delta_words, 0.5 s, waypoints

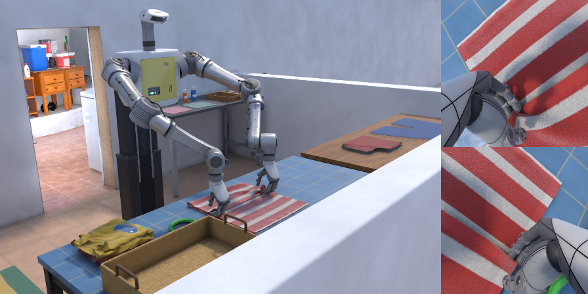R -49 772 1720, -42 81 42, 57 59 -57, 24, tips 15 30 134, 25 70 136, 6 71 135, -11 71 132. L 173 772 1943, -42 81 42, -57 -59 57, 27, tips 15 -31 134, 25 -75 135, 6 -74 135, -11 -71 132. Base. Camera 810, -1 28 96, 100 3 0

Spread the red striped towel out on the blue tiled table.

R right 2 down 1 near 1 open 1t500500500i500501500m500500500r500500500 L right 1 down 2 near 1 close 4t500500500i500503501m500505500r500500499 B500500500
